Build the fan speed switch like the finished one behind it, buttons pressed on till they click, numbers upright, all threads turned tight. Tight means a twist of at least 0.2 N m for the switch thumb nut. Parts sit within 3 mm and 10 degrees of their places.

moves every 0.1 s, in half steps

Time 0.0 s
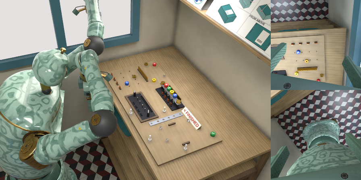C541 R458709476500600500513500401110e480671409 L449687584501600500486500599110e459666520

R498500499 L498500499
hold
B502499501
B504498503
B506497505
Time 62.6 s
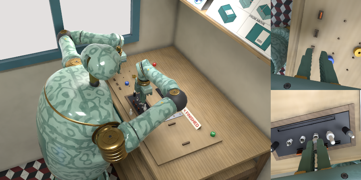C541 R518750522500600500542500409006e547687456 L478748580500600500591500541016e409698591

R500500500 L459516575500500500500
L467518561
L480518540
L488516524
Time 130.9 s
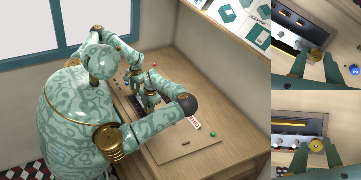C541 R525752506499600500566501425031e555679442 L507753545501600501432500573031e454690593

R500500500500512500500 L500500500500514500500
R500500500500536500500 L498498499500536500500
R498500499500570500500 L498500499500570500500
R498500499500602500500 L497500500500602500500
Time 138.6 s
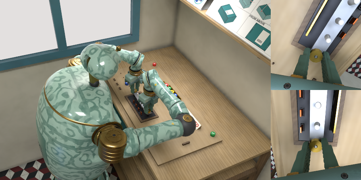C541 R525753506500600500576500564022e557707441 L507753545501600500426501433023e455717592

hold
hold
R499502502500506500500 L499502502500502500510
R499502502500532500500
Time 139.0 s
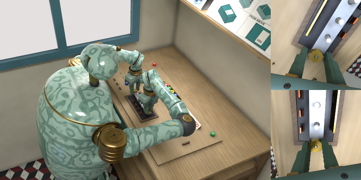C541 R525753506500600500580500560022e557707441 L507754545501600500425501434033e455717592

R499500502500556500500 L500502500500500500500
R499500502500544500500
L500496500
L498484499
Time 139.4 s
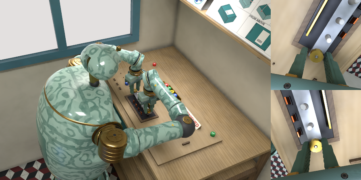C541 R525753506500600500592500539022e557709441 L508753545500600501425501434033e455717592

L497470500
L495456509
L493448521
L483460546
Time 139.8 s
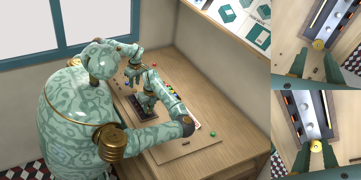C541 R525753506500600500592500539022e557709441 L506744549501600501425501434033e454710593

L474480566
L467492577
L467498577
L472506568
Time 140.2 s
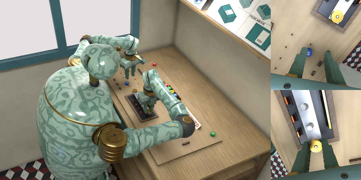C541 R525753506500600500592500539022e557709441 L499742565501600500425500433033e438708595

L477510556500500500500
L484512538
L491514521
L497510510
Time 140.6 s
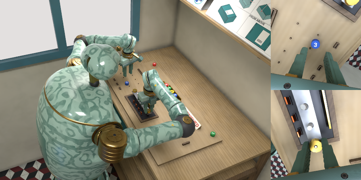C541 R525753506500600500592500539022e557709441 L497745573500600500425500433033e430708595

hold
hold
hold
R499500502500532500500
R499500502500560500500
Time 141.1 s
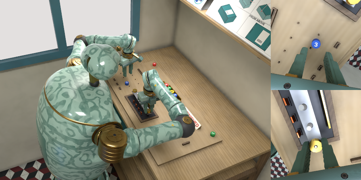C541 R525753506500600500595500530022e557710442 L497745573500600500425500433033e430708595

R499500502500546500500
hold
hold
R498500499502502501510 L506500508500484500504
